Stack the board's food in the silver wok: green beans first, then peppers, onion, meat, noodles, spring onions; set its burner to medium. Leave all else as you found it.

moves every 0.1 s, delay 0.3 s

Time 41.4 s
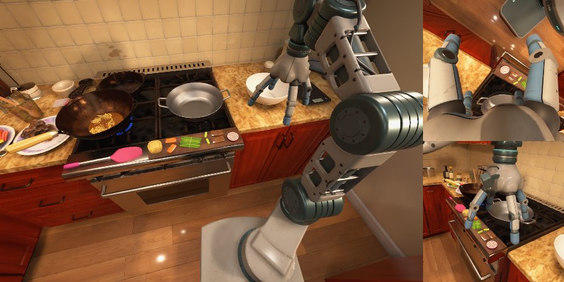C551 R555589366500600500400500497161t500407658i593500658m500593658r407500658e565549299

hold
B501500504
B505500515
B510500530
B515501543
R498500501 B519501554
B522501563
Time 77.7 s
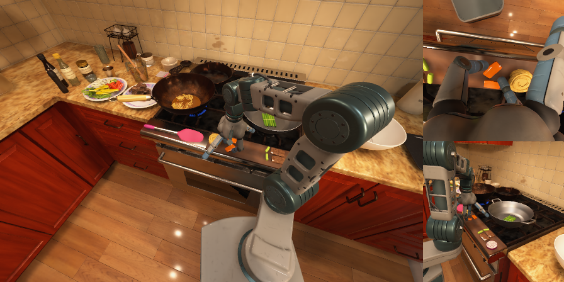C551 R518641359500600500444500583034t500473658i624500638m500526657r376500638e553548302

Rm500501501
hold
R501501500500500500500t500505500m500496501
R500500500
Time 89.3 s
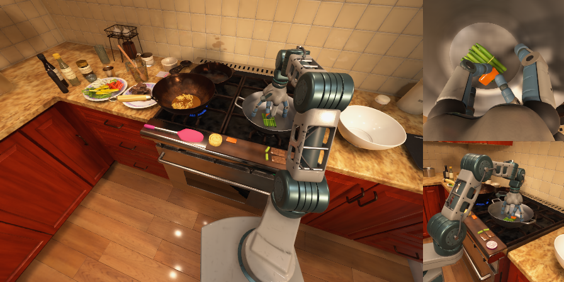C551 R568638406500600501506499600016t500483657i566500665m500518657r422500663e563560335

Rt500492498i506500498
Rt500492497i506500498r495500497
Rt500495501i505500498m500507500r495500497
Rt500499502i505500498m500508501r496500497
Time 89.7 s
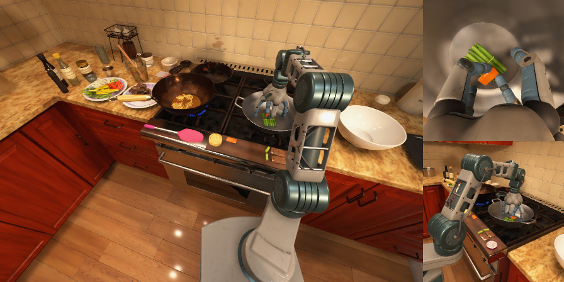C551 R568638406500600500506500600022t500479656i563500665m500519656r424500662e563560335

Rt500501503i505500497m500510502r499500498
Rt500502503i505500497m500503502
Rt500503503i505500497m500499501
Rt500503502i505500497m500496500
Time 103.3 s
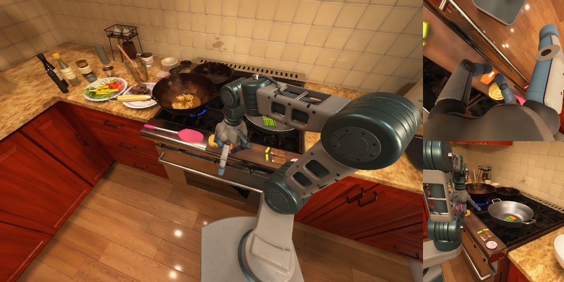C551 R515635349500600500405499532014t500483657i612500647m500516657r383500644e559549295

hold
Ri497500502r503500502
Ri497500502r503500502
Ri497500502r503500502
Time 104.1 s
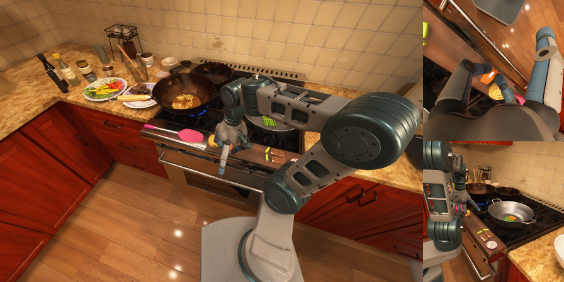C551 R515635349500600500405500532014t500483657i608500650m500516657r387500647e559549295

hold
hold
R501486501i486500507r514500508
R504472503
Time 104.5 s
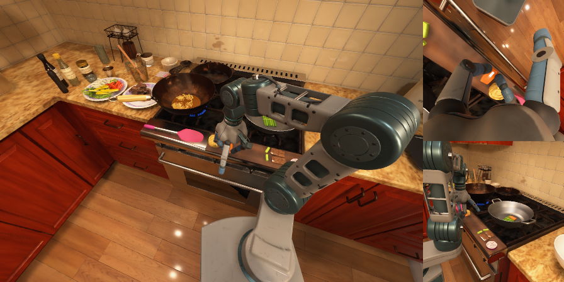C551 R515635349500600500405500532014t500483657i604500653m500516657r390500649e559549295

R513463511i486500506r514500507
R523462520i485500505r514500506
R533471529500506499500i485500505r515500506
R539483533500514499500i485500504r515500505
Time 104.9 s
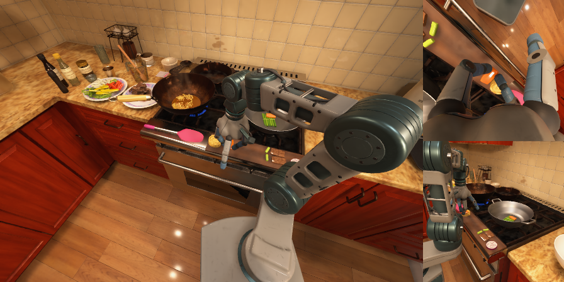C551 R517627350499600500405499532014t500483657i593500659m500516657r401500656e560549294

R538493533500521500500
R535498531500526500500
R532501528500529499500
R530501525500530499500
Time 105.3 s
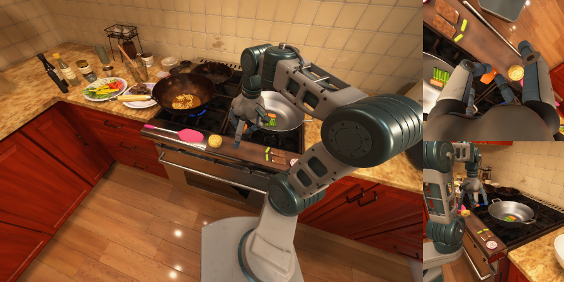C551 R528617360500600500408500540014t500483657i578500664m500516657r416500662e559548295

R528500524501530500500e503502517
R528500524501529500500
R527500523501529500500
R526501524500529499500
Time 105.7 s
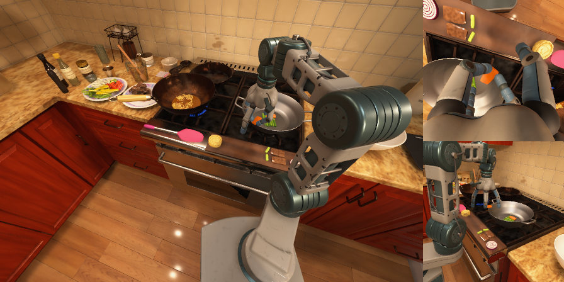C551 R544617373500600499435500576014t500483657i573500664m500516657r421500663e558548302

R528502525500529499500
R530505526501528500500
R530514525501528500500
R528524524501527500500
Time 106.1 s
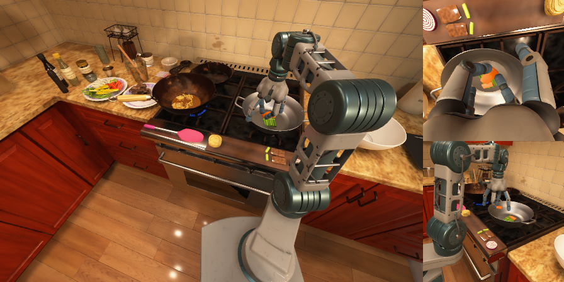C551 R555617383500600499473501596014t500483657i573500664m500516657r421500663e559550310

R517537516501517499500
R507544506501507499500
R500538500
R499526499
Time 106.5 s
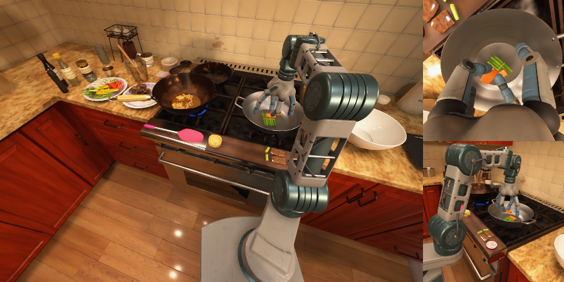C551 R567624393499600500512500599014t500483657i573500664m500516657r421500663e561552321

R499513500500499500500
R500504499
R500503499i490500501r511500502
Ri489500501
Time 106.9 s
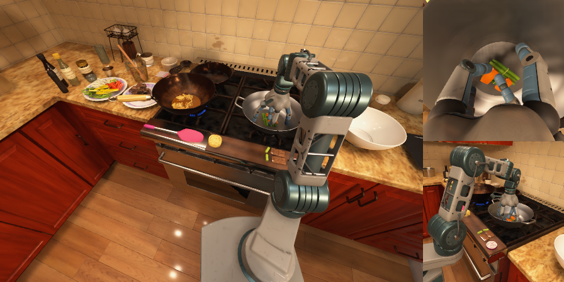C551 R568637394500600500515500599014t500483657i573500664m500516657r421500663e562554324

Rr508500501
Rt500491499i506500498m500506500r497500498
Rt500492498i506500498r493500498
Rt500492498m500506500r493500498
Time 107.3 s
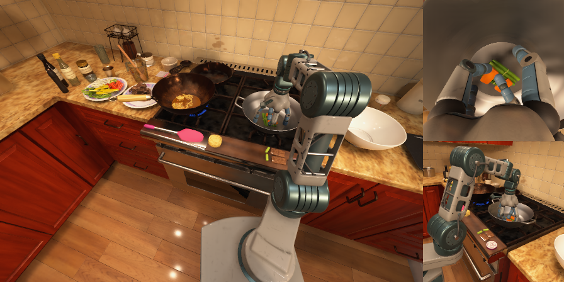C551 R568638394501600500514500599014t500483657i564500665m500516657r430500665e562554325

Rt500494500i505500497m500506499r494500498
Rt500498502i505500497m500506500r491500497
Rt500500502i505500497m500508501r489500497
Rt500502501i505500497m500504501r488500497
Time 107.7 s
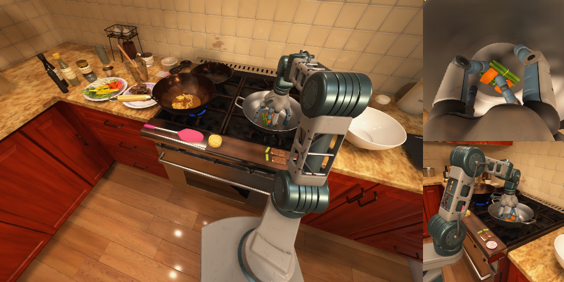C551 R568638394500600500514500599026t500475655i569500664m500519656r426500663e562554325

Ri505500497m500501501r491500498
Ri505500497m500498501r493500499
Ri501500498r496500500
Ri498500499m500497501r498500500
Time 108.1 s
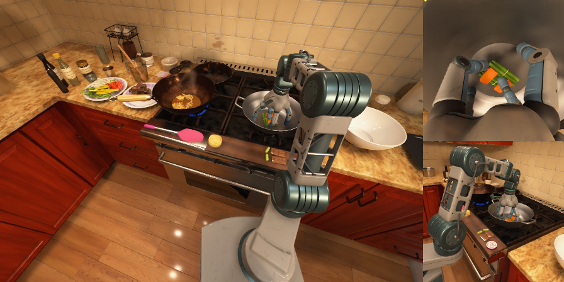C551 R567638394500600500514500599034t500474657i574500660m500526657r421500661e562554325

Ri496500500m500496501r500500501
Ri496500500r502500500
Rr503500500
R501499501i499500500m500500499r500500499
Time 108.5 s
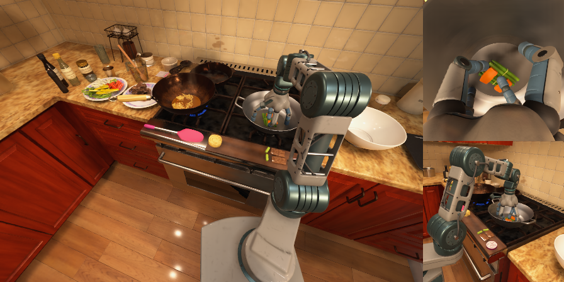C551 R567638394501600500514500599031t500474657i576500658m500524658r421500662e562554325

R502482507i501500500m500501500r499500500
R503462514t500497500i511500499m500507500r491500498
R503447514t500485500i530500494m500518500r478500493
R503443506t500485500i534500491m500519500r473500489
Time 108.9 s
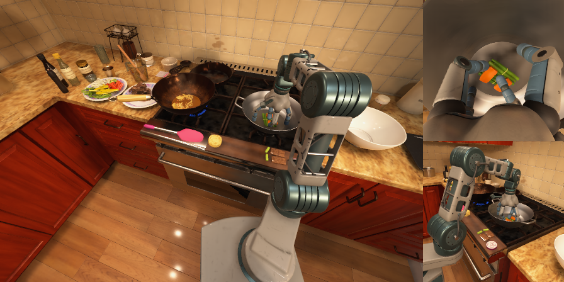C551 R568638394500600500514500599028t500474657i573500658m500521658r423500662e562554325

R506451487i531500488r474500487
R510465467i523500487r480500488e507489469
R514481450500501500500i513500492r483500488
R515493442i508500494r486500490
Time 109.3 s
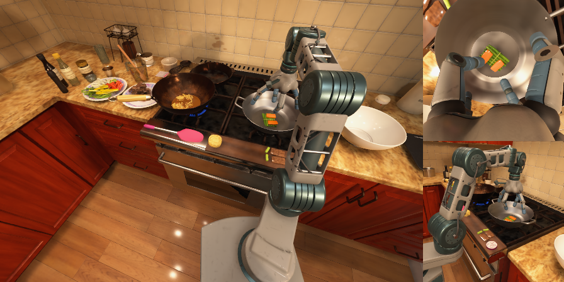C551 R569616398500600500514500599058t500461657i603500652m500538658r400500655e561555327

R514499439i506500495
R514500439r495500496
R516500438
R515501439r499500499
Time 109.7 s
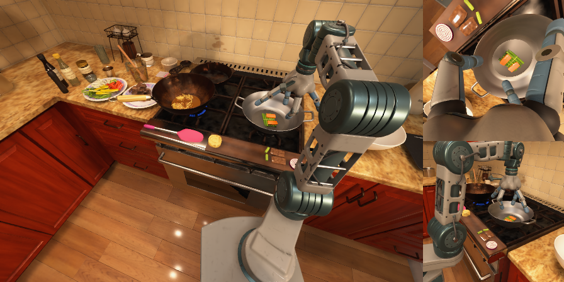C551 R574609381500600501515499599064t500459657i620500642m500542658r381500642e563550309

R514503440
R514510443
R510529460
R505546480
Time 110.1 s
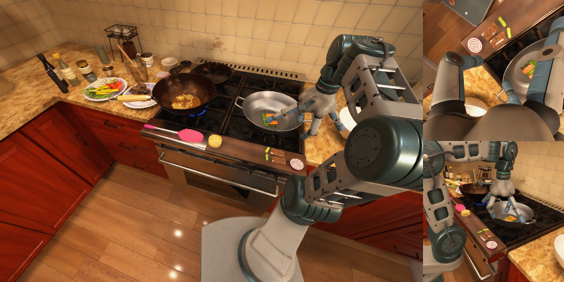C551 R581610352500600501515499599064t500459657i624500639m500542658r376500638e564549284

R501548494
R500537498499501500500e505499502
R500520499
R500507500
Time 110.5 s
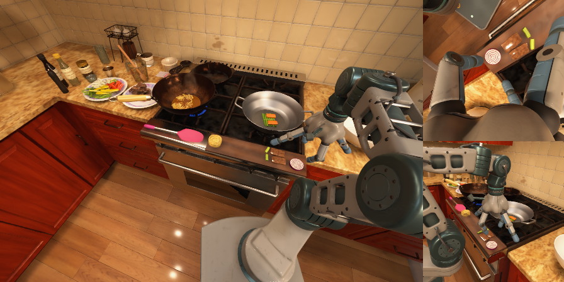C551 R584623338500600501515500599064t500459657i624500638m500542658r376500638e563552269

hold
hold
hold
R500508500
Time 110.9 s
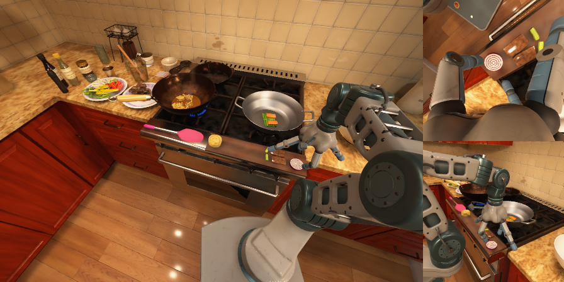C551 R584631338500600500516500599064t500459657i624500638m500542658r376500638e564551270

R500517500
R500523500
R500524500
R499520500
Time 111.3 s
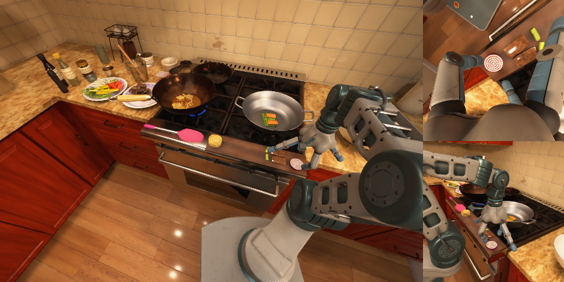C551 R584633338500600500516500599064t500459657i624500638m500542658r376500638e564551271

R499514500
R500507500
hold
hold
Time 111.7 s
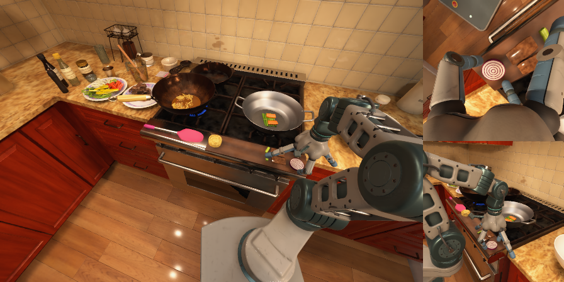C551 R584641338500600500516500599064t500459657i624500638m500542658r376500638e565550274

Rt500504500m500496500
hold
Rt500504500m500496500
R500501499t500504500m500495500
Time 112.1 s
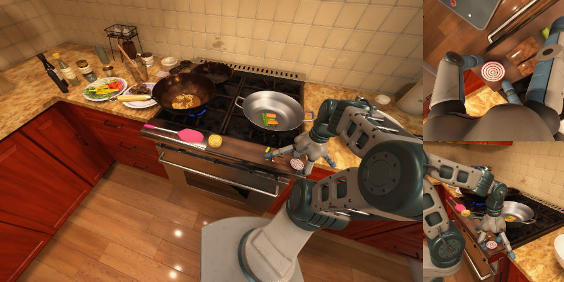C551 R584643338500600501516499599064t500459657i624500638m500541657r376500638e565550274

Rt500504500
Rt500504500m500495500
Rt500504500m500495500
Rt500504500
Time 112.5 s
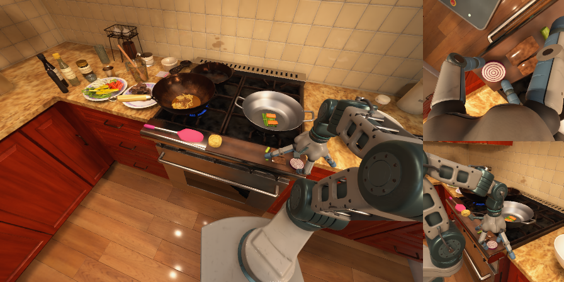C551 R584643338500600501516499599056t500464657i624500638m500539657r376500638e565550274

Rt500499500m500499500
Rt500501499i499500501m500496498r502500501
R500501499i497500503r503500503
Rt500503499i496500503m500495499r505500504
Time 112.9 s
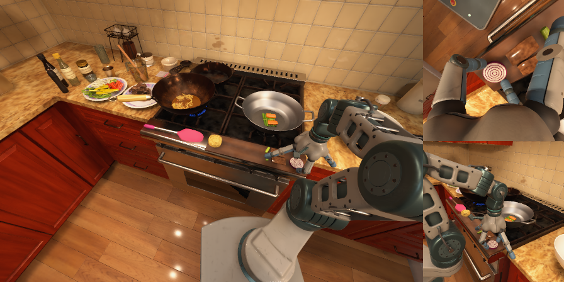C551 R584643338500600501516499599050t500468657i624500638m500537658r376500638e565550274

Ri496500503r506500505
Ri497500503
Rt500502500i494500504r505500504
Ri495500504
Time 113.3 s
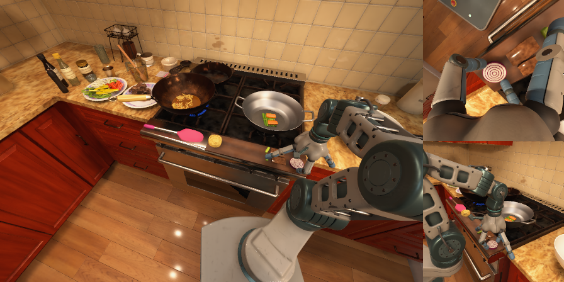C551 R584643338500600500516500599050t500468657i620500641m500536657r380500642e565550274

hold
hold
R500497499
R500493499
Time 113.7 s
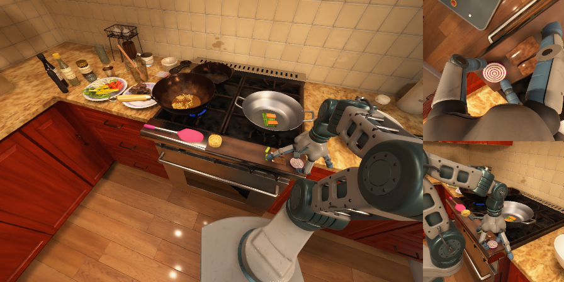C551 R584643338500600500516500599049t500468657i615500646m500536657r385500646e565550274

R500488500
R500486501
R500484501
R500483500
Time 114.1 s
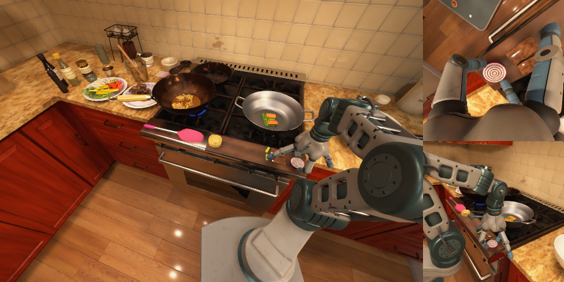C551 R584641338500600500516500599049t500468657i614500646m500536657r386500646e565551273

R500489500
R500496500
hold
hold
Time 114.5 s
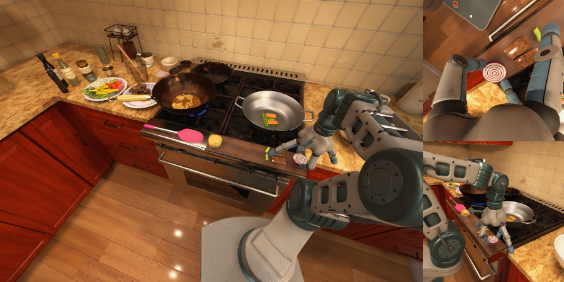C551 R584634338500600500516500599049t500468657i614500646m500536657r386500646e564551271

hold
Ri497500502r503500502
hold
hold
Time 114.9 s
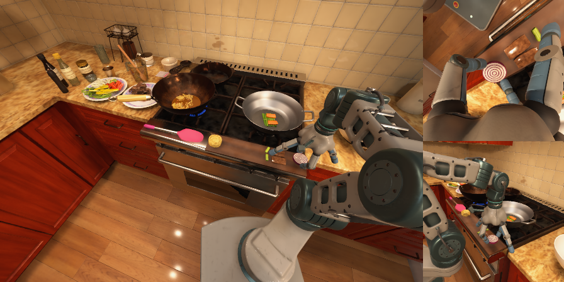C551 R584634338500600500516500599049t500468657i614500646m500536657r386500646e564551271

Ri497500502r503500502
hold
Ri497500502r503500502
Ri497500502r503500502
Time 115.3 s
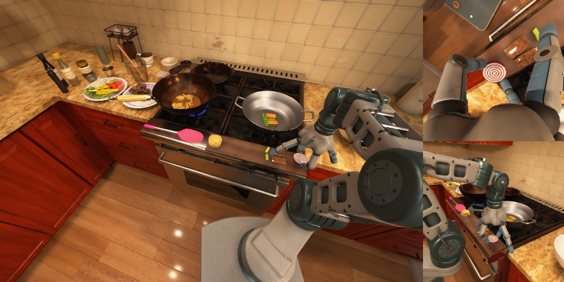C551 R584634338500600500516500599049t500468657i612500648m500536657r388500648e564551271

hold
Ri497500502r503500502
hold
hold
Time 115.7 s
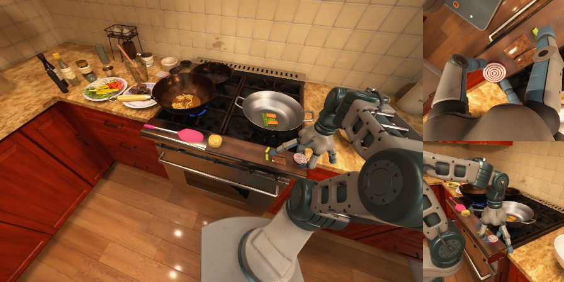C551 R584634338500600500516500599049t500468657i609500650m500536657r391500650e564551271

R500488501i490500505r514500507
R499475504
R496466514i492500504r512500506
R494464526i493500503r509500503
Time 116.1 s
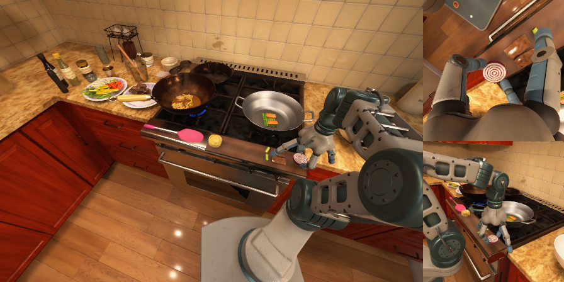C551 R584633338500600500516500599049t500468657i606500652m500536657r394500652e564551271

R491472540i494500502
R490483548r505500501
R488493553
R488498554
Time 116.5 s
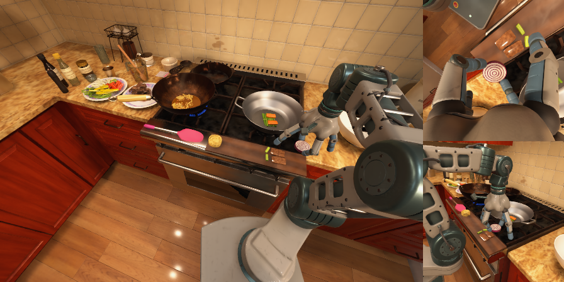C551 R583621344500600500516500599049t500468657i597500656m500536657r408500659e564551274

R488500554
R488501554
R488502555
R488504554
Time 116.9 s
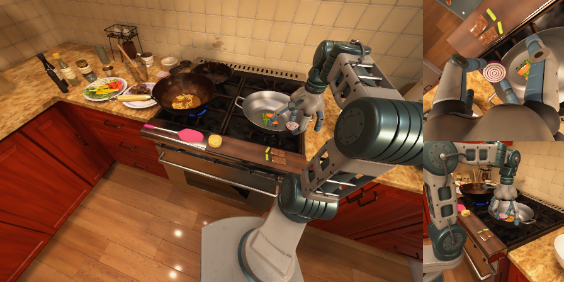C551 R578616367500600499516501599049t500468657i592500658m500536657r413500660e564548294

R488512550
R490522544
R494533528
R498539511
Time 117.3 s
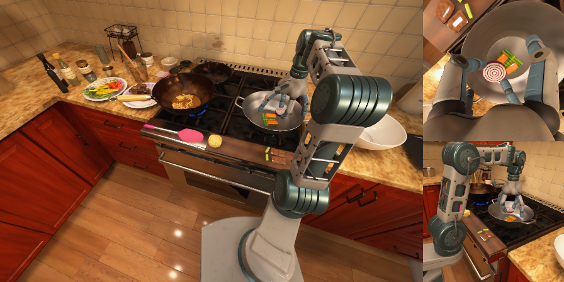C551 R573617390500600499516501599049t500468657i592500658m500536657r413500660e563551316

R499533501
R500523499
R500512500
hold
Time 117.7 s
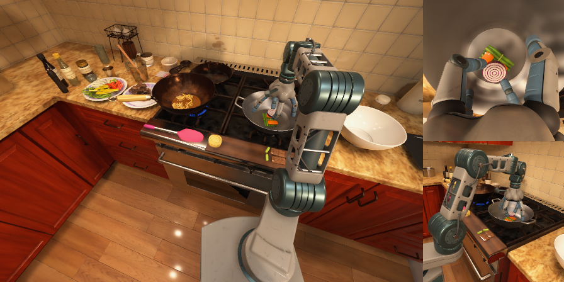C551 R571629399500600499516501599049t500468657i592500658m500536657r413500660e562556328

Ri495500501r507500501
hold
Ri495500501r506500501
Rt500487500i503500499m500509500r495500497
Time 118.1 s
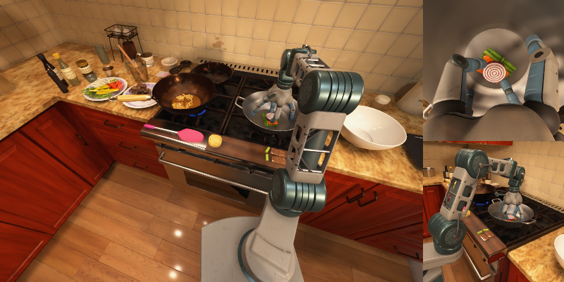C551 R571635399500600500516500599049t500468657i592500658m500536657r414500660e562556329

R500500500t500488499m500508500r495500497
Rt500488499m500508500
Rt500498500
Rt500502501m500501500
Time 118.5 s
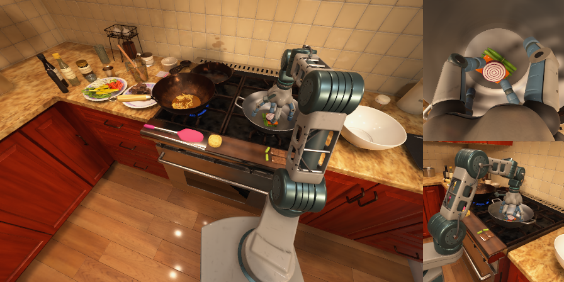C551 R571636399500600500516500599059t500461657i588500658m500539657r417500659e562556329

Rt500504501m500499500
hold
hold
hold
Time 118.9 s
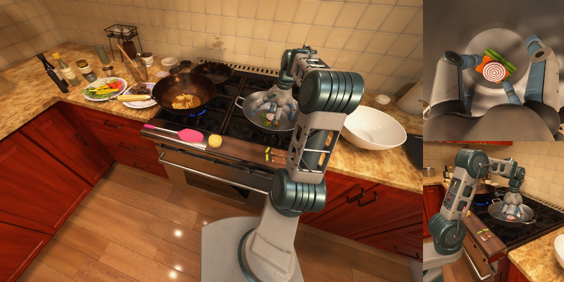C551 R571636399500600500516500599069t500457657i591500658m500544657r415500658e562556329

hold
R497480501t500487500i528500485m500511500r464500483
R495460500500498500500t500477500i526500486m500521500
R495454488500489500500i522500487r471500483e501493483
